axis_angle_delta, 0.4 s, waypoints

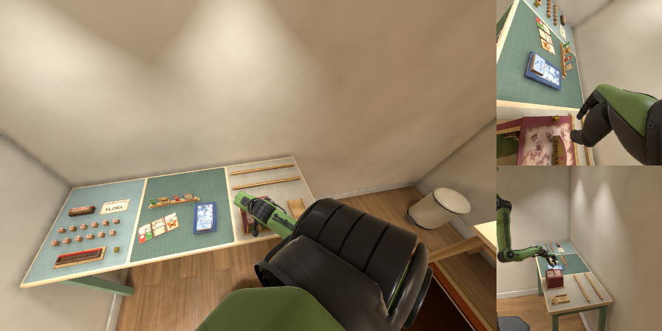R 405 -319 159, 22 -42 -88, 95 31 8, 13, tips 15 27 124, 15 67 125, 6 43 74, -10 40 66. Base. Head -43 49. Camera 107 -53 886, 48 -45 -76, -68 -73 0

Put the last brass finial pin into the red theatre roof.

position: -4.4 -13.1 -2.3; rotation: -0.71 -0.13 0.69 10.1; gripper: 1.3; thumb: 0.0 0.1 0.0; index: -0.1 0.0 0.0; middle: 0.0 0.0 0.0; ring: 0.0 0.0 0.0
base: 0.0 0.0 0.0
